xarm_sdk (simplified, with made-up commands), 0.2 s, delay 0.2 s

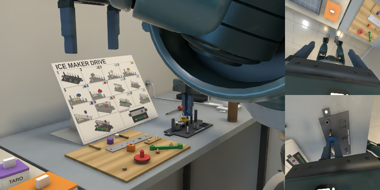R 411 -563 918, -1 0 -100, -99 17 1, 12. L 346 65 1199, 0 0 -100, 0 -100 0, 110. Base. Camera -16 507 1226, 50 -84 -21, -86 -51 -1
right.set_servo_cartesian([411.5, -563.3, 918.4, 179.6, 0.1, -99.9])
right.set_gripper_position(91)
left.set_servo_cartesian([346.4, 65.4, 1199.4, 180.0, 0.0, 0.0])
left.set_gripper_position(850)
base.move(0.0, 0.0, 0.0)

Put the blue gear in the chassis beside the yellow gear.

right.set_servo_cartesian([411.5, -563.5, 908.1, 179.7, 0.1, -99.9])
right.set_gripper_position(0)
base.move(0.1, 0.0, 0.0)
